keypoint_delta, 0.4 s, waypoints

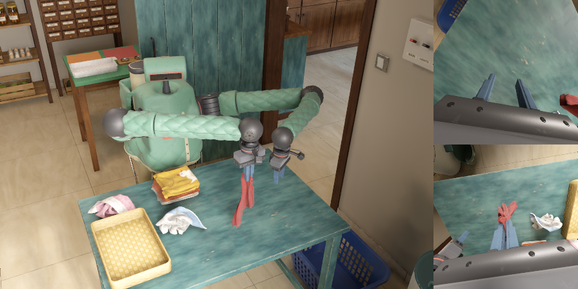R 112 982 1313, 0 100 1, -86 0 -51, 5. L 262 1137 1509, 0 100 0, -52 0 -85, 44. Base. Camera 1282, 0 54 84, 100 1 0

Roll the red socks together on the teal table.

R508499514504501501496501498 L500500500 B500500500
